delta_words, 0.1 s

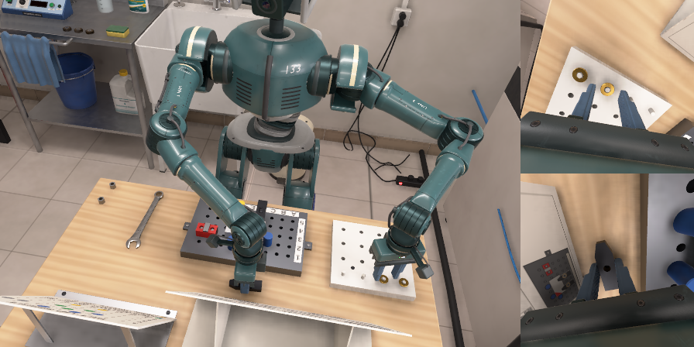R 5 879 536, -1 100 -1, 8 1 100, 26. L 353 841 548, 0 100 0, -99 0 -14, 38. Base. Camera 874, 3 68 73, 100 -5 0

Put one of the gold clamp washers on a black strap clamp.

R up 5 tipaway 0 close 25
